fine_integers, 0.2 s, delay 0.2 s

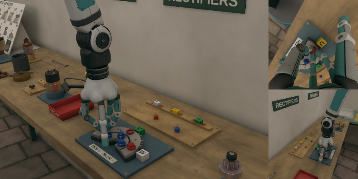R 457 41 871, 0 0 -100, 99 -17 0, 11, tips 0 -13 146, 99 -32 140, 8 11 146, -8 11 146, -100 -33 140. Camera 98 -645 1309, 52 76 -40, 81 -59 -5
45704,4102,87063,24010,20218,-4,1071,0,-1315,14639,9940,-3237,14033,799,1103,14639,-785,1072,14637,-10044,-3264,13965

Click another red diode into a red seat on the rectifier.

45771,4090,86921,24007,20216,6,0,0,-434,14169,9926,-3227,14083,333,496,14227,-323,471,14226,-9966,-3213,14063
